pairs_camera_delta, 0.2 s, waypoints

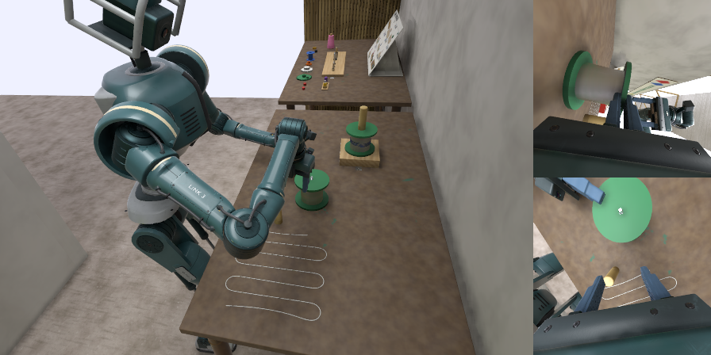R 81 20 949, 7 66 75, 90 28 -34, 64. L 135 -20 1101, 33 56 -76, -9 -79 -61, 7. Base. Camera 765, -9 -78 -62

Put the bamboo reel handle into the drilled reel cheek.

R: position x=-16 y=+11 z=+8 rotation rx=-3.0 ry=+5.9 rz=+6.0 grip=-4 | L: position x=+0 y=+1 z=+1 rotation rx=+0.2 ry=-0.3 rz=+0.2 grip=-6 | base forward=+0 left=+0 turn_left=+0.0
